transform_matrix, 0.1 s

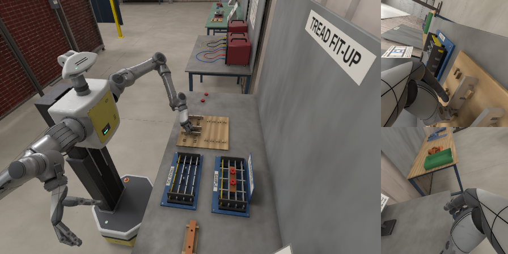R 340 -531 315, 78 3 -62, -19 -94 -29, 104, tips 9 -10 133, 25 112 135, 7 113 135, -11 113 131. L 540 242 39, 54 -8 -84, 2 100 -8, 2, tips 16 -37 135, 17 -64 136, 6 -47 80, -11 -43 71. Base. Camera 730 -753 959, -14 74 -66, 99 17 -3
right matrix: 0.589 -0.194 0.784 0.340 -0.351 -0.936 0.032 -0.531 0.728 -0.294 -0.620 0.315; gripper: 0.104; thumb: 0.009 -0.010 0.133; index: 0.025 0.112 0.135; middle: 0.007 0.113 0.135; ring: -0.011 0.113 0.131
left matrix: -0.839 0.018 0.544 0.540 -0.031 0.996 -0.081 0.242 -0.543 -0.085 -0.835 0.039; gripper: 0.002; thumb: 0.016 -0.037 0.135; index: 0.017 -0.064 0.136; middle: 0.006 -0.047 0.080; ring: -0.011 -0.043 0.071
base: 0.000 0.000 0.000

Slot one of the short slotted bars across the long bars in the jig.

right matrix: 0.588 -0.194 0.785 0.340 -0.350 -0.936 0.031 -0.531 0.729 -0.293 -0.619 0.315
left matrix: -0.839 0.018 0.544 0.540 -0.031 0.996 -0.081 0.242 -0.544 -0.084 -0.835 0.030; gripper: 0.000; thumb: 0.017 -0.042 0.135; index: 0.018 -0.058 0.136; middle: 0.007 -0.047 0.080; ring: -0.011 -0.044 0.071
